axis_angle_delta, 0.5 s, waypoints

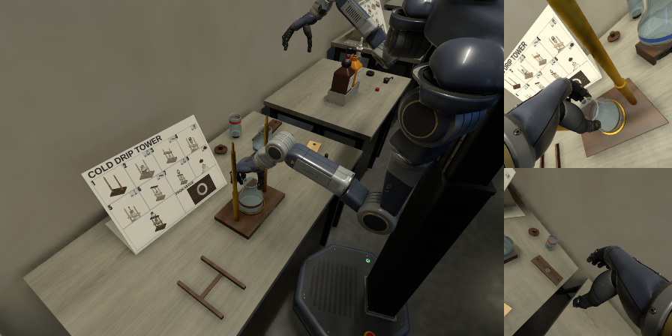R 428 -520 377, 0 0 -100, 100 -1 0, 85, tips 15 -3 124, 21 96 126, 4 97 125, -12 97 122, -28 98 106. L 471 46 111, -1 2 -100, -94 34 2, 49, tips 17 -14 126, 21 -79 127, 3 -78 127, -12 -93 122, -28 -93 108. Base. Camera 279 718 794, 20 -72 -66, -96 -27 0

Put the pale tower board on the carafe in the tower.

right position: -3.7 6.1 -9.6; rotation: -0.04 -0.24 -0.97 2.9; gripper: 7.3; thumb: 0.0 0.8 0.1; index: 0.0 -0.5 0.0; middle: 0.0 -0.5 0.0; ring: 0.0 -0.6 0.0; little: 0.1 -0.4 0.2
left position: -1.1 0.3 4.4; rotation: 0.09 -0.09 0.99 1.4; gripper: 7.7; thumb: -0.2 1.4 -0.2; index: 0.0 -1.6 -0.1; middle: 0.1 -1.6 -0.1; ring: 0.0 -1.3 0.0; little: -0.1 -1.1 -0.6
base: 0.0 0.0 0.0
